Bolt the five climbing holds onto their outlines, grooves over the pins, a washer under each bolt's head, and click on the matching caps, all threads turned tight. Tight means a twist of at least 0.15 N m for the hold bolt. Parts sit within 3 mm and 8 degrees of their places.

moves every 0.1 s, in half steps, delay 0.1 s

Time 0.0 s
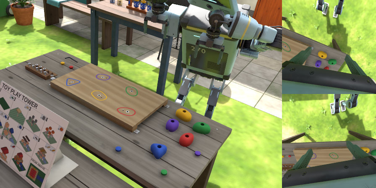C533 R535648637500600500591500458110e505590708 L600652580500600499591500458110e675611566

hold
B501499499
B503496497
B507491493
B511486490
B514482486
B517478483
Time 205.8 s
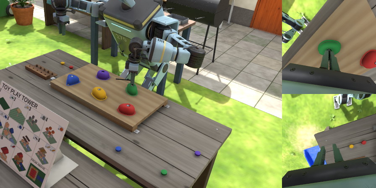C533 R388684700500600499576500435025e376649773 L508696583500600499486499401005e585651585

L500500500500522500500
L500500500500444500500
L500502500500408500500e500494500
L500502500500416500500
L500502500500482500500
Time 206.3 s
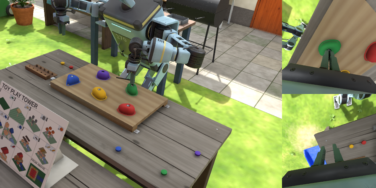C533 R388684700500600499576500435025e376649773 L508697583500600499493499400005e585650585

L500502500500544500500
L500502500500534500500
L500500500500496500500
L500500500500496500500
L500500500500516500500
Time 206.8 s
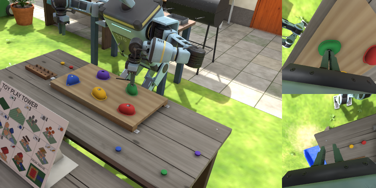C533 R388684700500600499576500435025e376649773 L508697583500600499486499401005e585651585

L500502500500518500500
hold
hold
L500504500
hold
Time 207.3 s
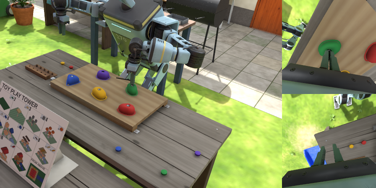C533 R388684700500600499576500435025e376649773 L508697583500600499477499403005e585651585

L500504500
L500502500500500500510
hold
hold
hold
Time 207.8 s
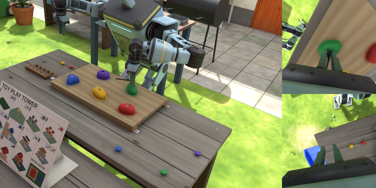C533 R388684700500600499576500435025e376649773 L508698583500600499477499403015e585651585

L508500499
L539494491
L564490477
L526494445
L464504424500500500485e458494475
L409506454
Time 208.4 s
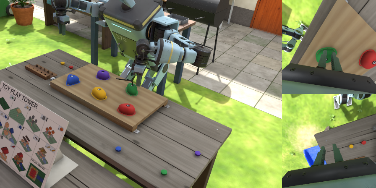C533 R388684700500600499576500435025e376649773 L515696575499600499477499403015e588651587

L387502508
L409500559
L452498587500498500500
L508500604500490500500
L555500603500482500500e547492516
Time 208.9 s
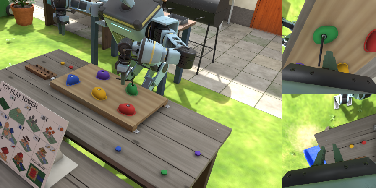C533 R388684700500600500576500435025e376649773 L495697582500600499478499403000e572651580

L598500565500476500500
L618500512500476500500
L605502450502476499500
L571500406503476501500
L511500384500476500500
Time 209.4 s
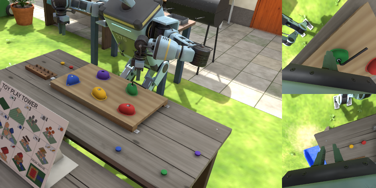C533 R388684700500600499576500435025e376649773 L519697589500600499500499400000e597651593

L455502389500476500500
L406502429499476498500e405496443
L381502480499476498500e390490444
L391498545498476501500
L424500592498476501500
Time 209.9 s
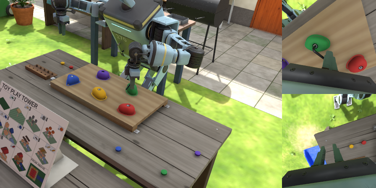C533 R388684700500600500576500435025e376649773 L501697572500600500522499402000e576650581

L485500615500476500500
L541500611500476500500
L592500571500476500500
L618500523501476502500
L609500460503476501500
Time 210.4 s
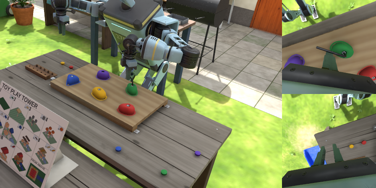C533 R388684700500600499576500435025e376649773 L505697595500600498541498409000e580651583

L579502411502476499500
L521502384502476499500
Re498500501 L465500387499478498500e453496469
L412500423499478498500e410492445
L383500470497476499500
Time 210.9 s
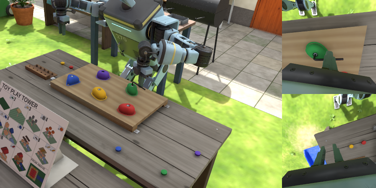C533 R388684700500600499576500435025e376649773 L515697572500600500561500421000e587651587

L387502535498476501500
L416500587498476501500
L473498613500476500500
L532500614500476500500e524496508
L587500580500476500500e583494530
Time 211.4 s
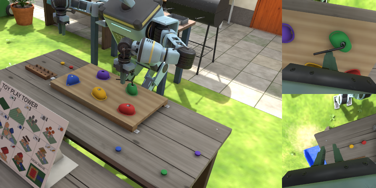C533 R388684700500600500576500435025e376649773 L497697588501600499577499437000e574650581

L616500532501476502500
L613500471503476501500
L587502421502476499500
L532502389501476497500
L474500384500478500500
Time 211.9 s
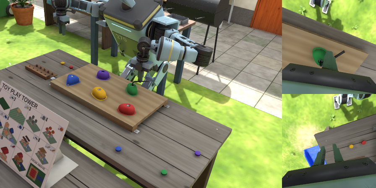C533 R388684700500600499576500435025e376649773 L521698585500600499590500456000e597651592

L417500414500478500500e415494447
L384502461499476498500
L384500526497476499500
L408500579498476501500
L464498611498476501500
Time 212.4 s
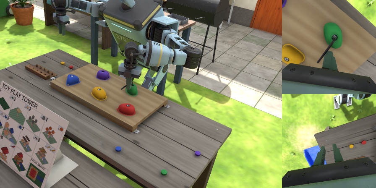C533 R388684699500600500576500435025e376649773 L501698573501600500597499474000e577651582

L522500618500476500500e515494505
L579500587500478500500e570494526
L611500543501478502500e614500550
L614500479503476501500
L594500427502476499500
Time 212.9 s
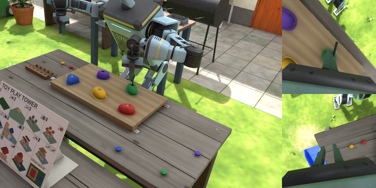C533 R388684700500600499576500435025e376649773 L509698596500600498600500495000e586650586

L541502392501476497500
L482502382500476500500
L426502409500476500500
L389502453499476498500e393494441
L382500516497478499500e392490450
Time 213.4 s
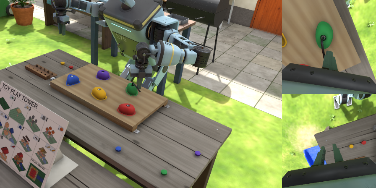C533 R388684700500600500576500435025e376649773 L511698571500600500598500520000e583651584

L401498571498478501500e414494467
L454500608498476501500e458494486
L512500618500476500500
L570500593500476500500
L608502552501476502500
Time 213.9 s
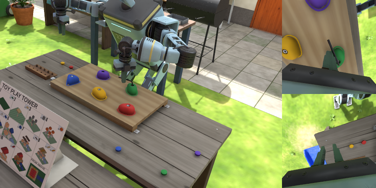C533 R388684700500600499576500435025e376649773 L497698590501600499592500539000e573650581

L616500489501476502500
L600500437502476499500
L560500412502476499500
L519502411500478500500
L492502430499488498500
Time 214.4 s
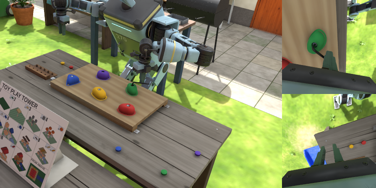C533 R388684700500600499576500435025e376649773 L522698582499600500580501560000e598651593

L484500455499496498500
L488500479
hold
L500500500
hold
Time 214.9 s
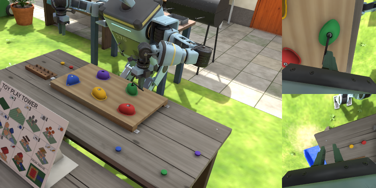C533 R388684700500600499576500435025e376649773 L520698574500600499578500563000e595652591

hold
hold
hold
hold
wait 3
L498480516500500500524
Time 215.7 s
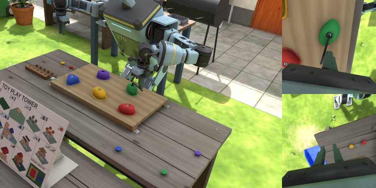C533 R388684700500600499576500435025e376649773 L520698574500600499578500563000e595652591

L491462531
L471468535503502501500
L451486530506504504500e465490477
L450504521507502506500
L460516513507502506500
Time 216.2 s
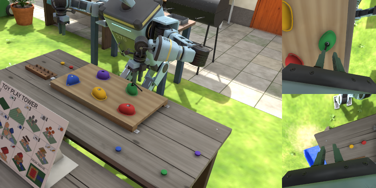C533 R388684700500600500576500435025e376649773 L512693581498600502579500562024e590650588

L480528508
L493532503
L498522501
L500508500500500500476
hold
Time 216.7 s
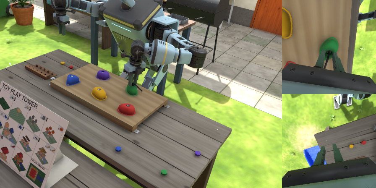C533 R388684700500600499576500435025e376649773 L508699583496600504579500561019e587651586

hold
hold
L500500500500506500500
L500500500495540498500
L499500498492578497500
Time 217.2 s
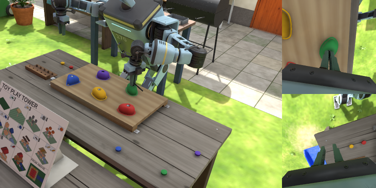C533 R388684700500600499576500435025e376649773 L508699583497600503586501551005e587651586

L497500499492596497500e489496494
L498500501493600498500
L498500501496600500500
L497500499498594501500
L499500498500560500500
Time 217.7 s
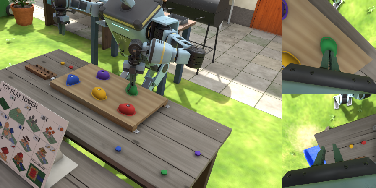C533 R388684700500600499576500435025e376649773 L508699583500600499596499473005e585651585

L499500498500522500500
hold
hold
L497500499500528500500
L497500499500558500500e502494499
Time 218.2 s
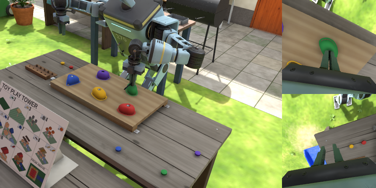C533 R388684700500600499576500435025e376649773 L508699583501600499586499449005e585652585

L498500501499570503500
L498500501499566503500
L498500501500542500500
hold
hold
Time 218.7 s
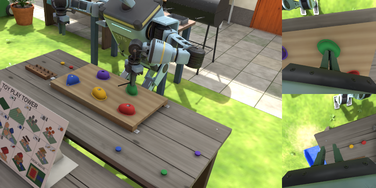C533 R388684700500600499576500435025e376649773 L508699583500600499556499417005e585651585

hold
L498500501501534502500
L498500501501562502500
L498500501500548500500
hold
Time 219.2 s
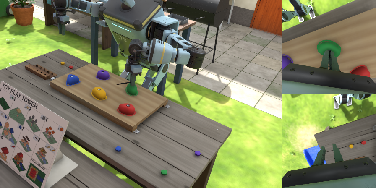C533 R388684700500600499576500435025e376649773 L508699583500600500533500406006e585652585

hold
hold
L500500500498488501500
L500496500498474501500
L500478500500478500500
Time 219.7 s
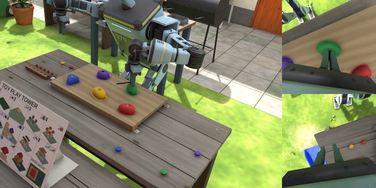C533 R388684700500600499576500435025e376649773 L508699583500600499536499407006e585652585

L499456492500490500500
L496456457500486500500e492482495
L493470417500474500500
L492486385500466500500
L491496373500462500500
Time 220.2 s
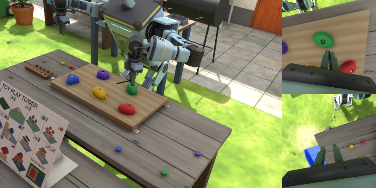C533 R388684700500600499576500435025e376649773 L507690568500600500556500417005e581649584

L492500374500462500500
L493500383497464499500
L493502400497470499500e456494487
L495502420497476499500e459492488
L496502446498484501500e471492492
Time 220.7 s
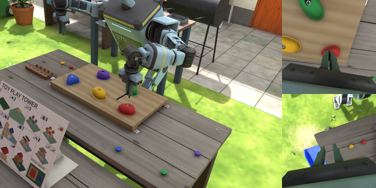C533 R388684699500600499576500435025e376649773 L505690539501600500578500437005e569648580

L498502468498490501500e483500496
L499498486
L500500496
hold
hold
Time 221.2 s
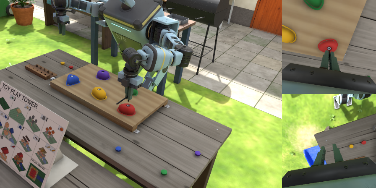C533 R388684700500600499576500435025e376649773 L505690535500600499581499441005e567648579

L500518500
L500534500
L500534500
L500522500500506500500
L498512501500538500500
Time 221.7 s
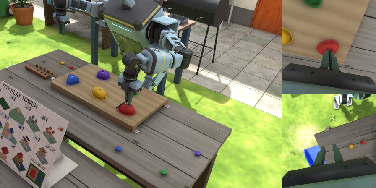C533 R388684700500600499576500435025e376649773 L505696535500600499580499440005e567650579

L500504500500572500500
L498500501500590500500e500496500
L498502501500594500500
L500502500500596500500
L500502500500588500500
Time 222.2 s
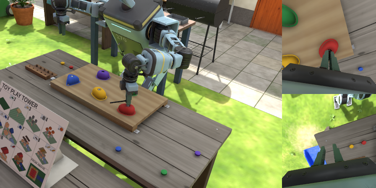C533 R388684700500600500576500435025e376649773 L504697535500600500523499403005e567650579

L500502500500556500500
hold
hold
hold
L500502500
L500504500
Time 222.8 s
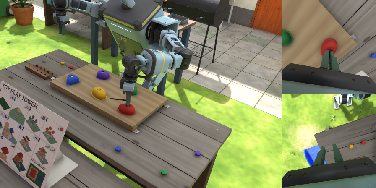C533 R388684700500600499576500435025e376649773 L504697535500600500489500401005e567651579

hold
L500504500500500500510
hold
hold
hold
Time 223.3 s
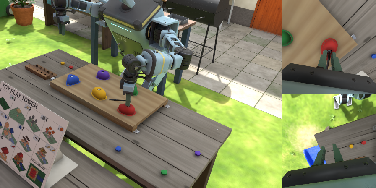C533 R388684700500600499576500435025e376649773 L504698535500600500489500401015e568651579

L506498500
L541494495
L568490486e551492516
L538494455
L481500424500500500485
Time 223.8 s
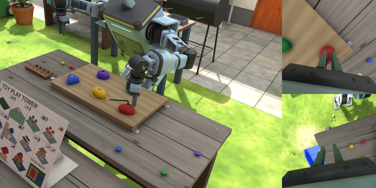C533 R388684700500600499576500435025e376649773 L514696531500600499490499401015e572650580

L427506438
L390504483
L395500534
L428498573e492496501
L478500592498496501500
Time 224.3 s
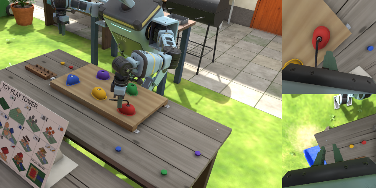C533 R388684700500600499576500435025e376649773 L492697531501600499489500401000e553650577

L522500601500490500500
L560502588503484501500
L598500552503482501500
L617500502500482500500
L604500442500482500500
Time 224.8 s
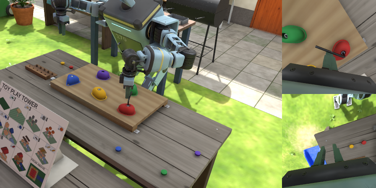C533 R388684700500600499576500435025e376649773 L510697546500600498503498400000e578651582

L564502404502482499500e503494501
L505502393502482499500
L457500401500484500500
L412500433500484500500
L384500477497482499500
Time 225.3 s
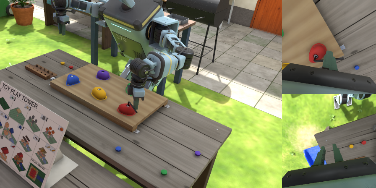C533 R388684700500600500576500435025e376649773 L509697523500600501519501402000e562651578

L386500538497482499500e432494492
L416500588498482501500
L476498608500482500500
L529500609500484500500
L576500580500484500500
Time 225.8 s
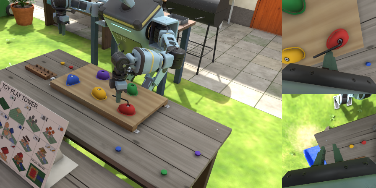C533 R388684700500600499576500435025e376649773 L493697540501600499533499406000e558651577

L611500538503482501500
L614500479503482501500e586496529
L592500423502482499500
L540500394500482500500
L485502394500484500500
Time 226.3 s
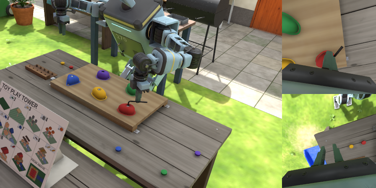C533 R388684700500600499576500435025e376649773 L518697537500600499548499412000e580651583

L442502411499484498500
L401502450499484498500
L382502499500482500500e398494486
L394502558498482501500e452494493
L436500600497482499500
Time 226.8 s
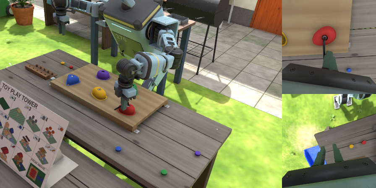C533 R388684700500600500576500435025e376649773 L497697525500600500561500421000e555651577

L499500612500484500500
L546498602501484502500
L591500563500482500500
L618500516502482499500
L609500455503482501500e572496526
